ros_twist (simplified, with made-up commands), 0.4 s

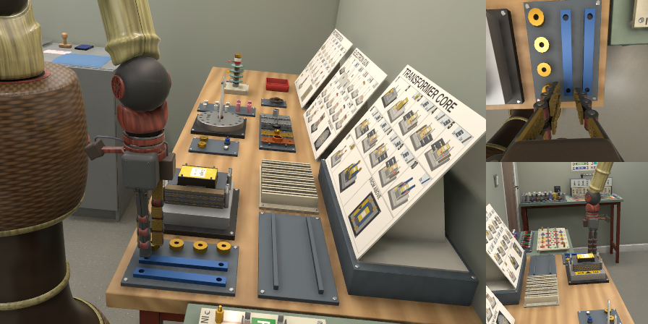R 251 -504 43, 3 0 -100, -42 -91 -1, 25. Base. Camera 113 -1156 498, 39 83 -41, 92 -39 9

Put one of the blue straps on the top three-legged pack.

twist: {linear: {x: -0.002, y: 0.001, z: -0.009}, angular: {x: 0.00, y: 0.00, z: 0.00}}
gripper: {position: 0.025}
cmd_vel: {linear: {x: 0.000, y: 0.000}, angular: {z: 0.000}}
